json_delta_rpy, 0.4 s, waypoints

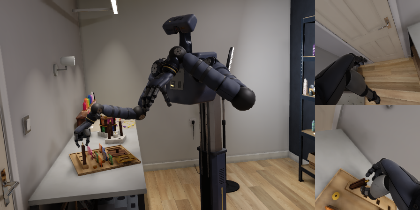R 569 -346 153, 0 0 -100, 99 -15 0, 17, tips 15 25 124, 15 70 125, 6 43 74, -10 40 66, -21 39 60. L 457 319 436, 0 0 -100, -100 0 0, 96, tips 15 12 123, 21 -106 124, 4 -106 125, -13 -107 122, -28 -104 102. Base. Camera 1071 1307 625, -52 -84 -16, -84 54 -6

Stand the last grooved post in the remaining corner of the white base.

{"right": {"position": {"x": -0.3, "y": 1.1, "z": -14.4}, "thumb": {"thumb_x": 0.1, "thumb_y": -0.2, "thumb_z": 0.0}, "index": {"index_x": -0.1, "index_y": -0.1, "index_z": 0.0}, "middle": {"middle_x": -0.1, "middle_y": -0.1, "middle_z": -0.1}, "ring": {"ring_x": -0.1, "ring_y": -0.1, "ring_z": 0.0}, "little": {"little_x": -0.3, "little_y": 0.7, "little_z": -0.3}}, "left": {"position": {"x": 0.1, "y": 0.3, "z": -0.1}}}
